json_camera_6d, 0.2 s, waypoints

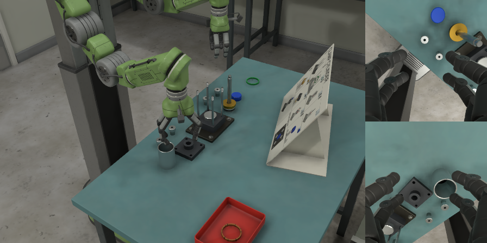R -8 44 1225, 5 80 60, -99 13 -9, 71, tips 19 -44 147, 18 43 147, -18 43 146, -18 -43 147. L 141 -279 1535, 5 79 61, 14 60 -79, 52, tips 18 34 146, 18 -34 147, -18 -34 146, -18 34 146. Base. Camera 935, -5 -79 -61
{"right": {"position": [-0.008, 0.044, 1.225], "rotation": [0.154, 0.588, -0.794, -0.987, 0.133, -0.093], "gripper": 0.071, "thumb": [0.019, -0.044, 0.147], "index": [0.018, 0.043, 0.147], "middle": [-0.018, 0.043, 0.146], "ring": [-0.018, -0.043, 0.147]}, "left": {"position": [0.141, -0.279, 1.535], "rotation": [0.989, -0.124, 0.078, 0.137, 0.596, -0.791], "gripper": 0.052, "thumb": [0.018, 0.034, 0.146], "index": [0.018, -0.034, 0.147], "middle": [-0.018, -0.034, 0.146], "ring": [-0.018, 0.034, 0.146]}, "base": [0.000, 0.000, 0.000]}

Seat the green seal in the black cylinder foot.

{"right": {"position": [-0.009, 0.044, 1.225], "rotation": [0.159, 0.585, -0.795, -0.986, 0.138, -0.096], "gripper": 0.071, "thumb": [0.019, -0.044, 0.147], "index": [0.018, 0.044, 0.147], "middle": [-0.018, 0.044, 0.147], "ring": [-0.018, -0.043, 0.147]}, "left": {"position": [0.142, -0.279, 1.535], "rotation": [0.990, -0.122, 0.075, 0.134, 0.596, -0.792], "gripper": 0.053, "thumb": [0.018, 0.034, 0.146], "index": [0.018, -0.035, 0.147], "middle": [-0.018, -0.035, 0.147], "ring": [-0.018, 0.035, 0.146]}, "base": [-0.042, 0.000, 0.000]}
